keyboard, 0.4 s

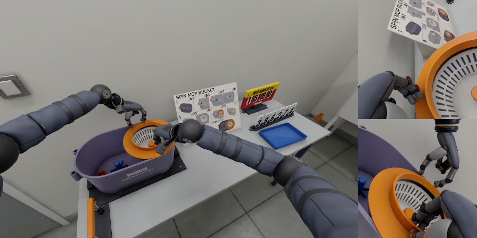R -76 486 399, -16 98 11, -69 -19 70, 0, tips 15 44 123, 23 57 126, 6 57 125, -10 43 56, -22 42 51. L -204 476 534, 0 100 0, -71 0 -70, 46, tips 15 -16 125, 24 -78 125, 7 -77 126, -10 -41 66, -21 -39 59. Base. Camera 674, 0 65 76, 100 0 0

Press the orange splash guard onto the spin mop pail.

R> f3 thumb -7 -39 27 index 5 25 13 middle 1 21 14 L> r25 s3
